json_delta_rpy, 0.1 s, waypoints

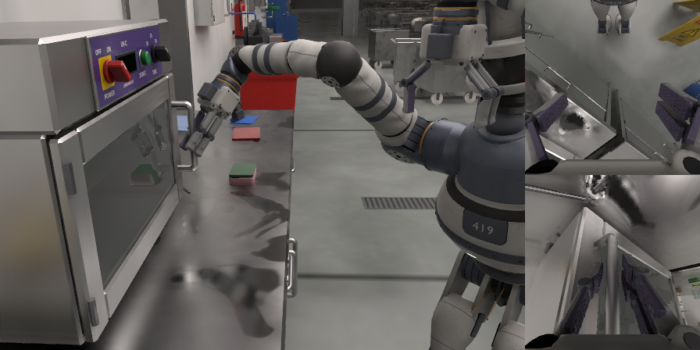R 446 -519 161, 68 1 -74, -1 100 0, 28. L 281 -9 275, 0 0 -100, 0 100 0, 120. Camera 997 373 465, -61 -71 -35, -76 65 -2

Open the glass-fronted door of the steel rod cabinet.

{"right": {"position": {"x": -0.7, "y": -0.1, "z": -0.3}, "rotation": {"roll": 0.0, "pitch": -0.1, "yaw": 0.0}, "grip": 0.00}, "left": {"position": {"x": -0.1, "y": 0.0, "z": 0.1}}}
